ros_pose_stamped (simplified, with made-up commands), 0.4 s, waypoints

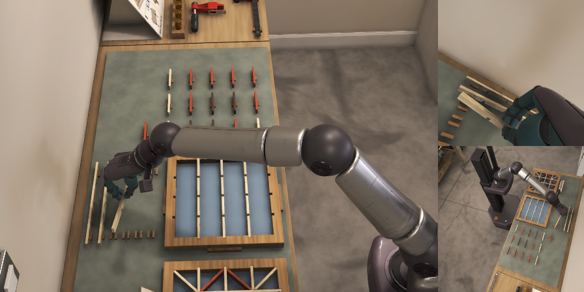R 731 -207 76, 4 -1 -100, 98 -17 4, 1, tips 15 40 124, 23 56 125, 7 55 125, -10 40 58, -21 40 53. Base. Camera 508 640 1254, -1 -64 -77, -100 3 -2
pose: {position: {x: 0.7306, y: -0.2070, z: 0.0763}, orientation: {x: 0.766, y: 0.642, z: 0.013, w: 0.017}}
gripper: {position: 0.0009}
thumb: {thumb_x: 0.0151, thumb_y: 0.0395, thumb_z: 0.1240}
index: {index_x: 0.0231, index_y: 0.0555, index_z: 0.1252}
middle: {middle_x: 0.0069, middle_y: 0.0553, middle_z: 0.1252}
ring: {ring_x: -0.0100, ring_y: 0.0404, ring_z: 0.0585}
little: {little_x: -0.0214, little_y: 0.0397, little_z: 0.0533}
base: {forward: 0.0000, left: 0.0000, turn_left: 0.000}

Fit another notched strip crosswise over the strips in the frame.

pose: {position: {x: 0.6767, y: -0.2268, z: 0.0778}, orientation: {x: 0.867, y: 0.498, z: 0.003, w: 0.018}}
gripper: {position: 0.0000}
thumb: {thumb_x: 0.0170, thumb_y: 0.0555, thumb_z: 0.1179}
index: {index_x: 0.0215, index_y: 0.0470, index_z: 0.1220}
middle: {middle_x: 0.0060, middle_y: 0.0468, middle_z: 0.1213}
ring: {ring_x: -0.0100, ring_y: 0.0413, ring_z: 0.0568}
little: {little_x: -0.0212, little_y: 0.0402, little_z: 0.0518}
